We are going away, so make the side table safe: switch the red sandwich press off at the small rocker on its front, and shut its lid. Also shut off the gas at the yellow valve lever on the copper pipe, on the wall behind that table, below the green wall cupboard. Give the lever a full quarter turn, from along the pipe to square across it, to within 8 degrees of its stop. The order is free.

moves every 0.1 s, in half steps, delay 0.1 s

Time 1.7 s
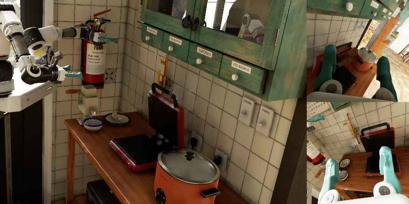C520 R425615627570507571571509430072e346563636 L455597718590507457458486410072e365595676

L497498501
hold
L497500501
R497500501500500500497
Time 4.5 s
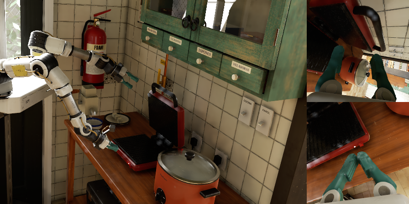C520 R476708634574559532534509406000e394609620 L488646702586551502547421460047e372597676

R533580514488510492500e538582568 L532494484470472503500
R523556511488508492500e527562564 L534494485468472502500
R513530504e515538538 L539490488468474502500e538452559
R505510503 L542482492471476499500e577430633
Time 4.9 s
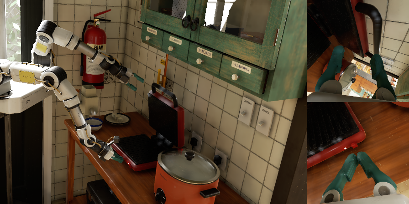C520 R483723636578558524529501404000e401625630 L495646699584553507554417486047e379586686

R500498500499502497500 L545484495472476502500e578448623
L548470501470470503500e575468612
L548478506470470507500e562504564
L550490507473472509500e559524538
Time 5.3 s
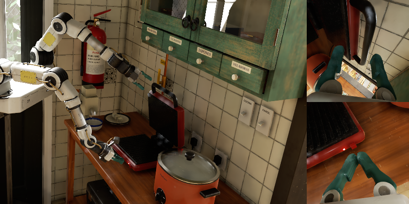C520 R483723637579557523528500404000e402626633 L505642698582555512554417512047e391578705

R498498499 L545490504478476509500e552528525
L534492503481482506500e540526517
L519494502488488503500e526518510
L507496504
